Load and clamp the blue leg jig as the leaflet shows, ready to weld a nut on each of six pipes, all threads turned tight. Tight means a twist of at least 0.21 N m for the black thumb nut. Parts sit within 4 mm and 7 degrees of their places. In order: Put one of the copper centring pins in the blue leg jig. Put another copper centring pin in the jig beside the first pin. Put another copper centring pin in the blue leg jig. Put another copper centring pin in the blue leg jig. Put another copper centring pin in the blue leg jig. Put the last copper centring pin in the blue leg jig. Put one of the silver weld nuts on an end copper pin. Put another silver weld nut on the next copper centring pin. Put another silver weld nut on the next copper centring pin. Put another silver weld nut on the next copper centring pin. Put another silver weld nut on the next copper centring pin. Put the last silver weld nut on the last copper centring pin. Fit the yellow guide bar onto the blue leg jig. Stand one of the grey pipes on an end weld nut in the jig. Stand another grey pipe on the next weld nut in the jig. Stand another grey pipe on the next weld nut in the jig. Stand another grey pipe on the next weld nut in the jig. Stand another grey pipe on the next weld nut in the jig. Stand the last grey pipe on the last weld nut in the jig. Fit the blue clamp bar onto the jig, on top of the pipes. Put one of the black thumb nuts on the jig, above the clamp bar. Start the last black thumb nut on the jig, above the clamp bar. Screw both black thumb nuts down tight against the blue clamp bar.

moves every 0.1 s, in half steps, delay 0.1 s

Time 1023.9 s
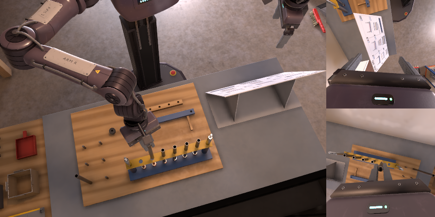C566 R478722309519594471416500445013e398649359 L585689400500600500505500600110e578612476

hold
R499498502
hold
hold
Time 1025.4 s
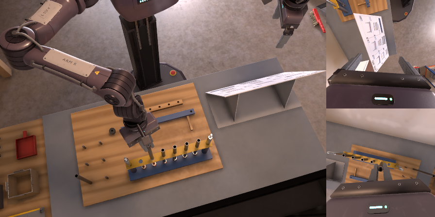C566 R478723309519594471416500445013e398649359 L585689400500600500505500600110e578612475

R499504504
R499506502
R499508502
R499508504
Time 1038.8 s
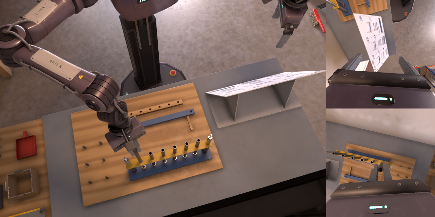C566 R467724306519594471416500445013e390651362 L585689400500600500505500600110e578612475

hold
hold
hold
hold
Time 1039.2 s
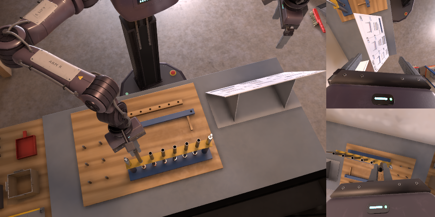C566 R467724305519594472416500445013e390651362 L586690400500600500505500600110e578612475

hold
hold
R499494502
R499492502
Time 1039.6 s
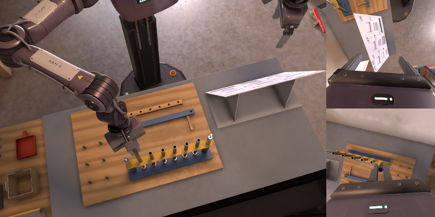C566 R467724306519594472416500445013e390651362 L585689400500600500505500600110e578612475

R501494502
R501498502
R501502502
R499504504
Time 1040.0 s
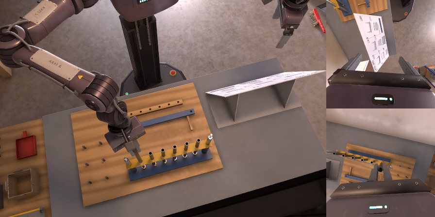C566 R467723306519594472416500445013e390651362 L585689400500600500505500600110e578612475

R499504504
R499506502
R499508502
R499506504
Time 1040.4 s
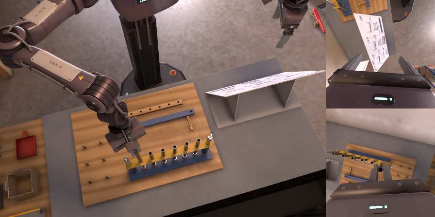C566 R467725306519594472416500445013e390652362 L585689400500600500505500600110e578612475

hold
hold
hold
R499512502
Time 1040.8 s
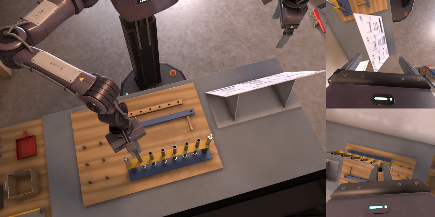C566 R467726306519594472416500445013e390652362 L585689400500600500505500600110e578612475

R499526502
R499544502
R499558502
R499564504
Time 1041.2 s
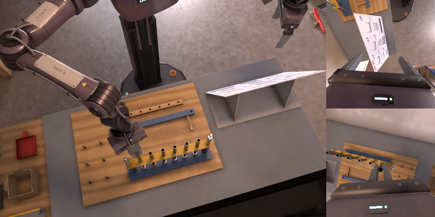C566 R467734306519594472416500445013e390654361 L585689400500600500505500600110e578612475

R499560504
R499546502
R499532504
R499526504
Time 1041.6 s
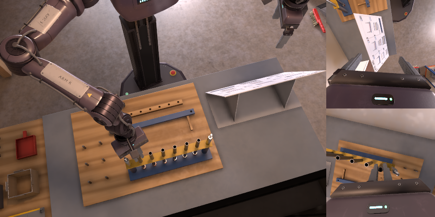C566 R467747306519594472416500445013e391659360 L585689400500600500505500600110e578612475

R499522502
R499516502e509498496
R499510504
R499504504
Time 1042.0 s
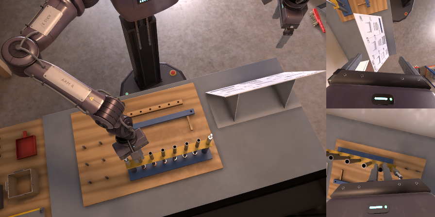C566 R467751306519594472416500445013e392660360 L585689400500600500505500600110e578612475

R499504504500500500510
hold
hold
hold
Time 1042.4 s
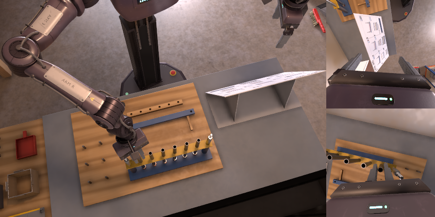C566 R467752306519594472416500445023e392660360 L585689400500600500505500600110e578612475

hold
R499498502
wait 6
R499486502
R500470506498498499523
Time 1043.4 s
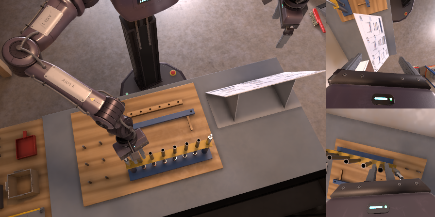C566 R467752306519594472416500445023e392660360 L585689400500600500505500600110e578612475

R503464528498490499500
R502472554498480499500
R500504583498470499500
R503534604499462498500
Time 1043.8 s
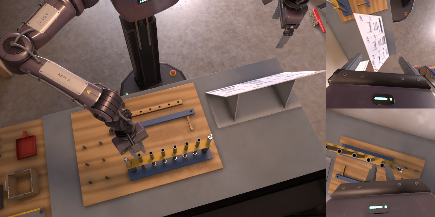C566 R468746314523593473423500436035e386659363 L585689400500600500505500600110e578612475

R504550609499460498500
R506552609499458498500
R509556606499454498500
R514560603499450498500e493518502
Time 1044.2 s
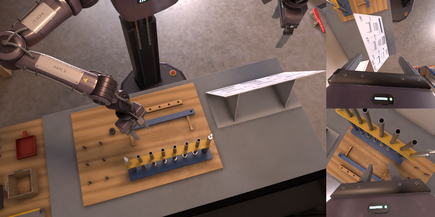C566 R468755335530593479443500418046e380663367 L585689400500600500505500600110e578612475

R522568589499446496500e511516491
R528572572499442496500
R535574553501438496500
R539574540502440494500
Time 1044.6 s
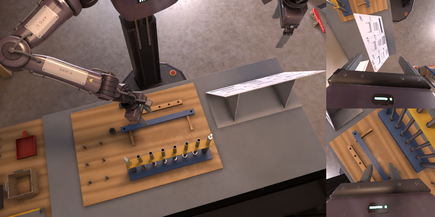C566 R473770355538592492482499402046e382667366 L585689400500600500505500600110e578611475

R536572528500446494500
R527566522499456496500e555542480
R515552514501476498500e538538490
R504534507500492500500
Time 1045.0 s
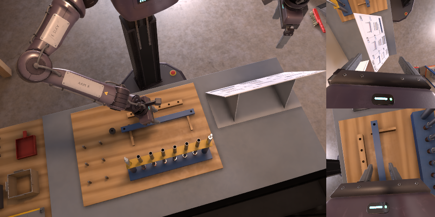C566 R481788362541591511525500403046e396677359 L586690400500600500505500600110e578611475

R499516502
hold
hold
hold
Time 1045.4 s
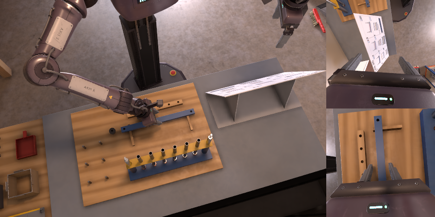C566 R482792362541591511527500404046e397678359 L586689400500600500505500600110e578611475

hold
hold
R498498499
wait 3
R498512501500500500491
R496524501
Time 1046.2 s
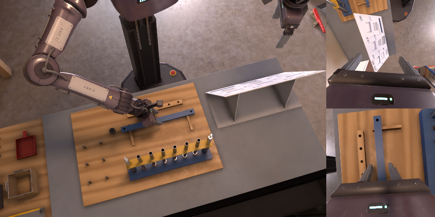C566 R481793361541591511527500404046e397679359 L585689400500600500505500600110e578611475

R498530501
R498528501
R499520502
R499510502
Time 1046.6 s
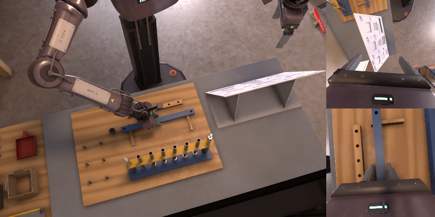C566 R481799361541591511527500404037e400682359 L586689400500600500505500600110e578611475

hold
R498500501
R498500501500500500463
hold
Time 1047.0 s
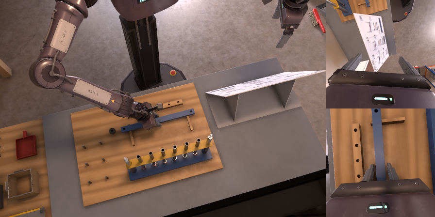C566 R481800361541591511527500404026e400683359 L586689400500600500505500600110e578611475

hold
hold
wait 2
R499486502
R500470500
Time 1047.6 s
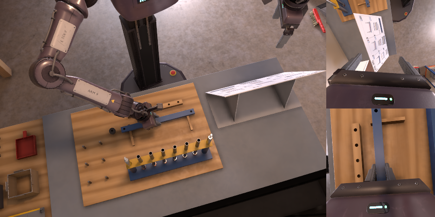C566 R481799361540591511527500404026e399682359 L586690400500600500505500600110e578611475

R504446493
R504424485
R508414469
R513414454
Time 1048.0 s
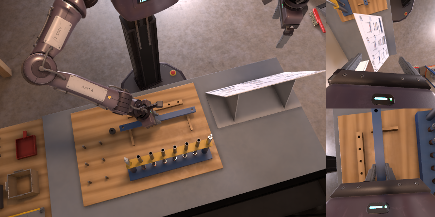C566 R482784357541591511527500404026e395675359 L585689400500600500505500600110e578611475

R515418446
R518418443
R517418445e510462492 Le500502492
R517416446e514462493
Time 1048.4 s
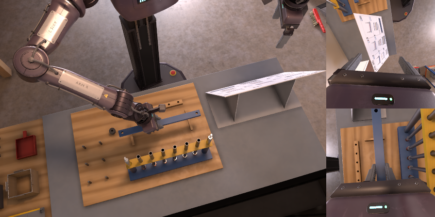C566 R485768346541591511527500404026e395669359 L586689400500600500505500600110e578611475

R515416446e514466493
R515416446e519464493
R515418444
R517420445
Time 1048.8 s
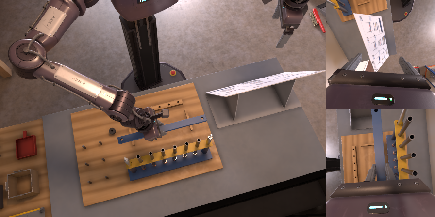C566 R489750333541591511527500404026e397660358 L585689400500600500505500600110e578612475

R517420445
R516426442
R515454444
R513488452
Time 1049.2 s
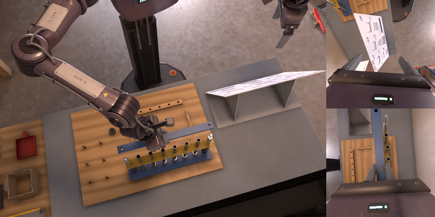C566 R493734318541591512527500404026e406652356 L586689400500600500505500600110e578612475

R508508471
R502514492
R497510503
R497502505
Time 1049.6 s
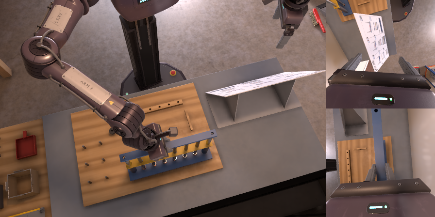C566 R494737314540591512527500404026e409654355 L586690400500600500505500600110e578612476

R497498503
hold
hold
hold
